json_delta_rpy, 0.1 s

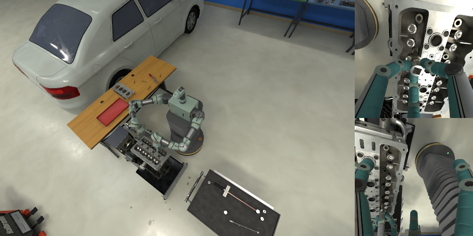R 461 -242 1024, -12 9 -99, -96 26 14, 142, tips 0 -83 146, 71 41 147, -71 41 147. L 522 -20 968, 19 2 -98, 79 59 17, 14, tips 0 22 146, 10 -6 146, -10 -6 145. Base. Camera 750 552 2515, -37 -34 -87, -56 82 -9

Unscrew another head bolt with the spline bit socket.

{"left": {"position": {"x": 1.3, "y": -0.3, "z": 0.0}, "rotation": {"roll": 0.0, "pitch": 0.3, "yaw": 1.6}, "grip": 0.21}}
